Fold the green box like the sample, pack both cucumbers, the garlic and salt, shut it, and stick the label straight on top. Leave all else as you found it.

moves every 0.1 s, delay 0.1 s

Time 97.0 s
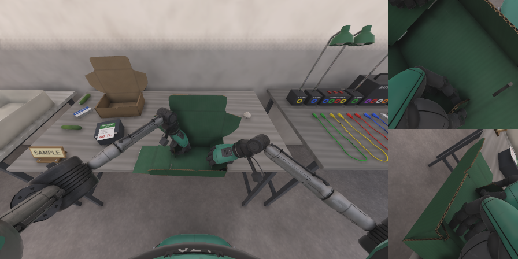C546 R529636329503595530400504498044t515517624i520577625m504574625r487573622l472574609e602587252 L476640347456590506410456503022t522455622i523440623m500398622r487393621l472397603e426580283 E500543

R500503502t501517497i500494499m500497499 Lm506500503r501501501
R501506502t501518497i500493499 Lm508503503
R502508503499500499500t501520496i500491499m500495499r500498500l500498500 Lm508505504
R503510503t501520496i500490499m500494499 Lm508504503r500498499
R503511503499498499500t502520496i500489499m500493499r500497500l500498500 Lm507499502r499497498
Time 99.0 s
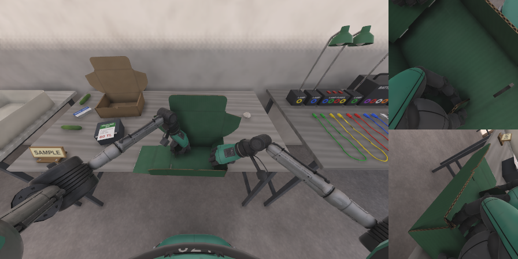C546 R531638330501595530400503491037t517523623i520577625m503573624r487568622l472571609e603586253 L476640347456589506410455502018t522456623i524440623m507405626r487395622l472397603e426580283 E500543

R495499500499505499500t500499500i500502500m500502500r500503500l500503500 L497511499497502510500m503495501r500494498
R495497500499505500500t501499500i500502500m500503500r500503500l500503500 L498510499497503512500
R495496500499504500500t501496500i500505500m500505500r500507500l500506500 L498510500497503514500
Rt500495500i501505500r500510500l500509500 L499509500498504516500m493483498r500498500
Rt499496500i501504500m501503501l501506500 L499509499498504517500m492483497r500497501
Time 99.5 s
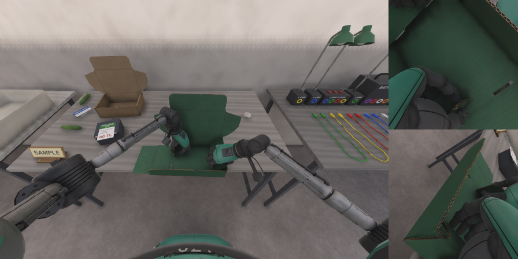C546 R529636329503596529400503498051t517514624i520583625m503578624r487577622l472579609e602587252 L476639347450586508414449505020t523455622i524437623m509404626r488394621l472397603e429579285 E500543

R500501502t498497501i501502500l501504500 L499509499498503515500m491483497r500499501
Rt498499501i501501500m500501501 Lm490484497r499499501
Lm491484497
Rt499503500r500498500l500498500 Lm493484497r498499500
Rt500509499i500496500m500498499r500496500l500496500 L498512498
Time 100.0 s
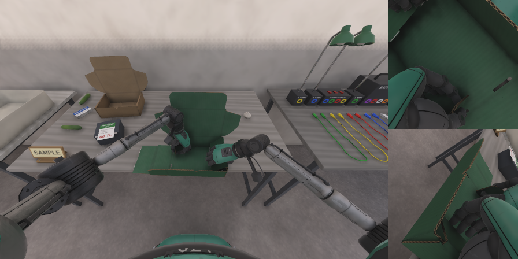C546 R529636329503596529400504498056t515512625i521585625m504580625r487581622l473583609e602587252 L477638348447584509416447507023t523455622i524435623m500399625r488393622l472397603e430578285 E500543

hold
Rt500509499i499495500
R501502502t501509499i499494500m500498500r500498500l500498500
Rt501511499i500494500m500497500
Rr500498500l500498500
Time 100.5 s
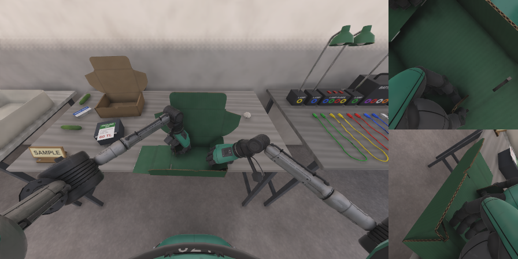C546 R529636329503596529400504498048t515516624i521581625m504577625r487576622l473578609e602587252 L476638348447584509416446507023t523455622i524435623m500398625r487393622l472397603e430578286 E500543

Rt500507499r500498500l500498500
Rt500505500i500498500
Rt500503500i500499500
R500497501t500502500m500501501
R499490501498501500500t500502500i500500499
R499486502498503501500t500502500
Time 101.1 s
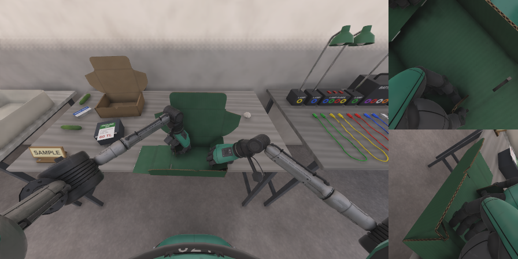C546 R529636328503596529400504498049t515515625i521581626m504577625r487574622l472576609e603586252 L477638348447584509416447507023t523455622i524435623m500398625r487393622l472397603e430578286 E500543

R499485502497504502500
R500489501498504501500t499502500i500500501
hold
Rt500502500
hold
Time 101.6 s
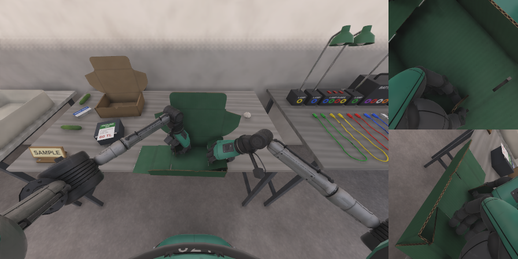C546 R529630328503596526400502503051t515514625i521582626m504577626r487574622l472576609e603586253 L477638348447584509416447507023t523455622i524435623m500398625r487393622l472397603e430578286 E500543

R500501502
hold
hold
R499500502
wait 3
R503501499500507502500t500501500i500501500m500502500r500502500l500502500
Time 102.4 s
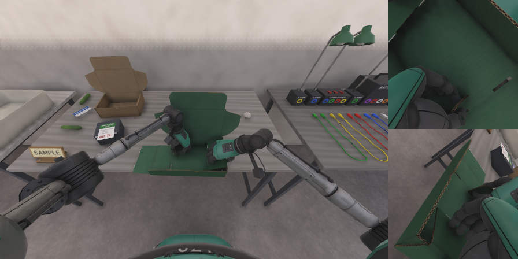C546 R528630328503596526400502503051t515513625i521581626m504577626r487574622l472576609e603586253 L476638348447584509416446507023t523455622i524435623m500398625r487393622l472397603e430578286 E500543

R506501496500514502500t500494500i500507500m500508500r500510501l500506500e505503483
R508501493499518502500t500487500i500512500m500516500r500517501l500515499e505503480
R507501492498519501500t500485500i500512500m500516500r500517500l500516498
R504501492498520501500t500490499i500509499r500512499
R499502493498520502500i500506499l500505498
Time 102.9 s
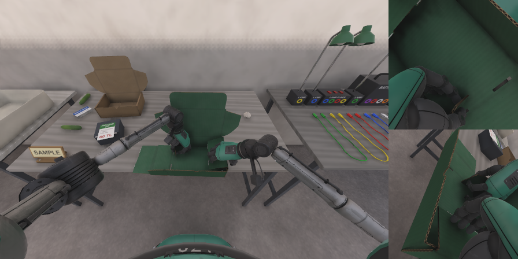C546 R531630325507597524404500529079t515500625i521594626m504594626r487592623l472593608e605587244 L477638348447584509416446507023t523455622i524435623m500398625r487393622l472397603e430578286 E500543

R496503493498520503500l500503499
R495503494499519503500i500501500
R495502495499519503500i500498500
R494502496499519503500
R494502497499519503500m501499499
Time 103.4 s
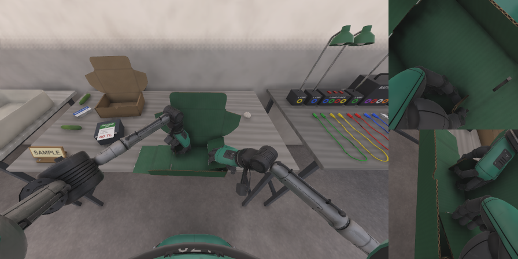C546 R529630321509598519420496559084t515498624i521597625m504597626r487596622l472596607e600593236 L477638348447584509416447507023t523455622i524435623m500398625r487393622l472397603e430578286 E500543

R494501498499518502500
R495501499499516502500
R495501499500513502500m500498500
R498502500501507501500
hold
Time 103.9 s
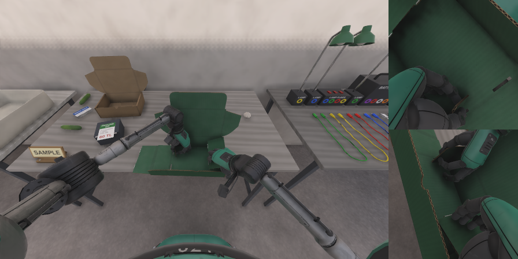C546 R526630319509598516439493579083t515498624i521596625m504597625r487596622l472596606e593598230 L477638348447584509416447507023t523455622i524435623m500398625r487393622l472397603e430578286 E500543

hold
Rm500498501
hold
Rm499498501
hold
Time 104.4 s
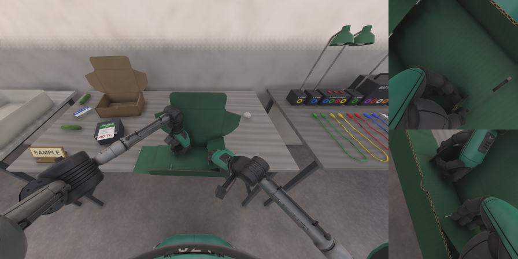C546 R526631319509598516439493579083t515498624i521596625m504596625r487596622l472596606e593598230 L477638348447584509416447507023t523455622i524435623m500398625r487393622l472397603e430578286 E500543

hold
hold
R500502503t500507500i500493500m500494500r500495500l500495502
R499502503500501501500t500512500i500487500m500489499r500490500l500490503
R499502504501501501500t500513500i500487500m500488499r500489500l500489502
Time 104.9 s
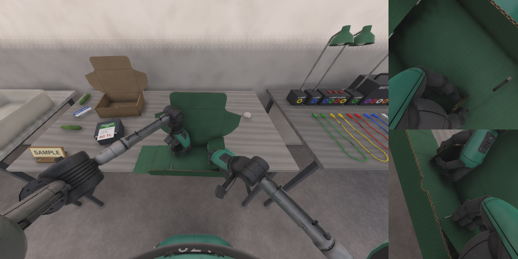C546 R526631319509598517440492579072t515504624i521589625m504592625r487591622l472590609e592598230 L477638348447584509416447507023t523455622i524435623m500398625r487393622l472397603e430578286 E500543

R499502504501500501500t500505500i500494500m500489500r500495500l500496500
R498502504501500501500t500504500i500497500m500495500r500495500l500500499
R498502504501500501500t500501500m500500501l500500499
R498502504501500501500t500510500i500494500m500499500r500494500l500495500
R498502505501500501500t501522497i500488499m500496499
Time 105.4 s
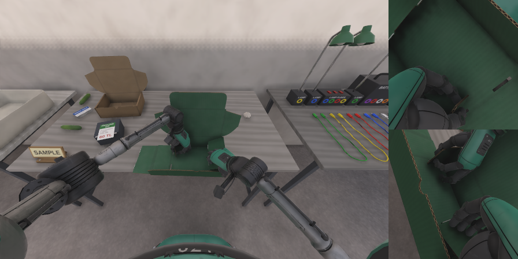C546 R525631320508598519440489579057t515511624i521580625m504584625r487582622l473583609e592598230 L477638348447584509416446507023t523455622i524435623m500398625r487393622l472397603e430578286 E500543

R498502505501500501500t502530494i500485498m500493498
R498502505501500501500t501517497i500493499m500496500
R498501505501500501500i500494499m500493500r500495500l500495500
R498501505501500502500t499504500i500497501m500495501r500491500l500492500
Rt499502500i500501501m500497500
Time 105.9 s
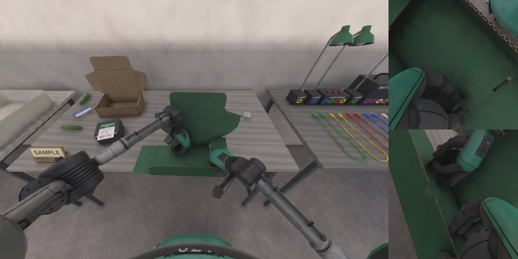C546 R523631322506598521440487579033t516524623i521567624m504576625r487574622l472576609e591599230 L476638348447584509416446507023t523455622i524435623m500398625r487393622l472397603e430578286 E500543

Rt499501500i500503501
R500503503500500500500t499500500i500504500m500501500
R500503503t499500500
Rt499500500i500502500m500502500
R499503502499500500500t499499500i500502500
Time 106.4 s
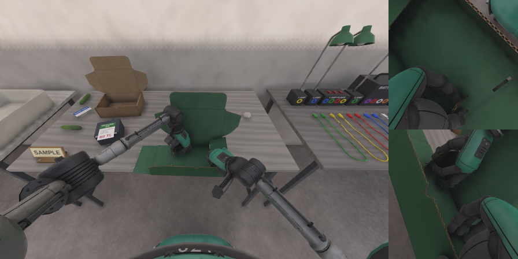C546 R523631322506597522440486579039t516520624i521571625m504576625r487571622l472573609e591599230 L477638348447584509416446507023t523455622i524435623m500398624r487393622l472397603e430578286 E500543

R497503501498500499500
R495504500497500498500
R494505501496500498500l500499500
R495507501495500497500t500494501i500508501m500504501r500511500l500511500
R496509501494500496500m500503501r501508500l501509500
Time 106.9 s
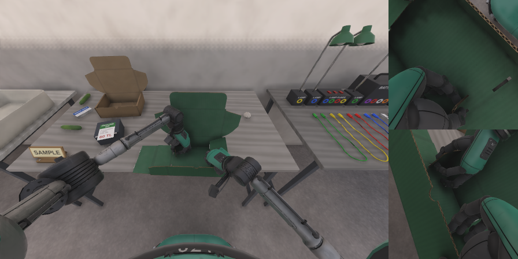C546 R521632321509598518440491579043t515518624i521575625m504578625r487572622l472575610e588600232 L477638348447584509416446507023t523455622i524435623m500398624r487393622l472397603e430578286 E500543

R499511501494500496500t500494500m500503500r501510500l501508500
R501511502493500496500r500507499l500503500
R502512501493500496500i500501500m500502501r500504500
R502510502494500496500
R503508502496500497500
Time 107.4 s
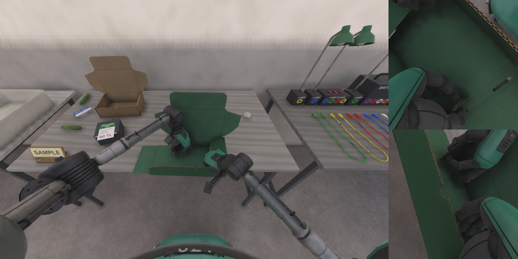C546 R521637321516598508440503580054t515513624i521581626m504582625r488584621l472583610e585601236 L477638348447584509416446507023t523455622i524435623m500398625r487393622l472397603e430578286 E500543

R504507502497500498500
R504506501497500499500r499500500
Rr499499500
R501501502
Rr500498500
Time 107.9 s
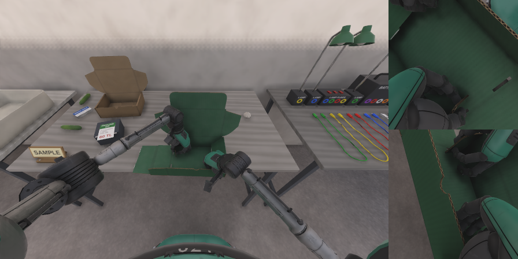C546 R522639320518598505439507579054t515513624i521581626m504582626r487584622l472583610e585601238 L477638348447584509416447507023t523455622i524435623m500398624r487393622l472397603e430578286 E500543

hold
Rr500498500
R502502503r500497500
R504502505
R505502506
R504502505
R503502504
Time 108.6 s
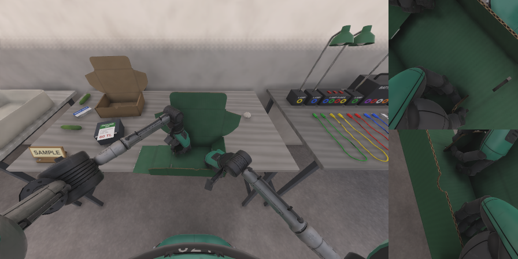C546 R523639322518598505439507579054t515512624i521581626m504582626r488581622l472583610e585601238 L477638348447584509416447507023t523455622i524435623m500398624r487393622l472397603e430578286 E500543

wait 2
Rr499499500
hold
R503501500500498501500t499494500i500506500m500505500r499505500l500506500
R508501496500493502500t499487500i500511500m500511500r499511500l500510498
R512501494500488502500r500513500
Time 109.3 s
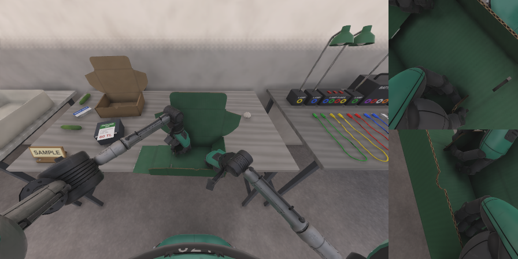C546 R524639321517598506436506577065t515507624i521587626m504587626r487586622l472590609e588600237 L477638348447584509416447507023t523455622i524435623m500398624r487393622l472397603e430578286 E500543

R513501496498484502500t500494500r500511499l500504498
R511501500498481503500r500507499
R510501503498480503500r500503500
R510501504498480503500t500501500m500499500r500501500e516488509
R510500505498481502500r500496501
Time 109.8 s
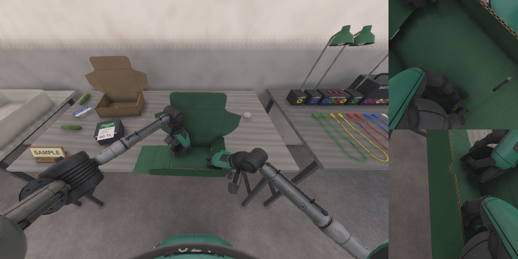C546 R530639320509599509413504550077t515501624i521592626m504594625r487598621l473591609e599593240 L477638348447584509416447507023t523455622i524435623m500398624r487393622l472397603e430578286 E500543

R510500506498481502500r500495500
R510500507498480501500m500497500
R509500508499480500500r500497500
R508499508499480500500m500496500r501498501
R506500509500481500500m500496499
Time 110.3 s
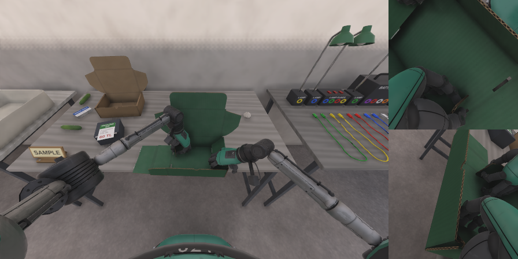C546 R533638323505599510402503520077t515501624i521593626m504594626r487593621l473591609e602589248 L477638348447584509416446507023t523455622i524435623m500398624r487393622l472397603e430578286 E500543

R504500509501481500500m500496499
R502501507501485499500
R501501505500492500500
R501501503i500498500
R501501502500500500500
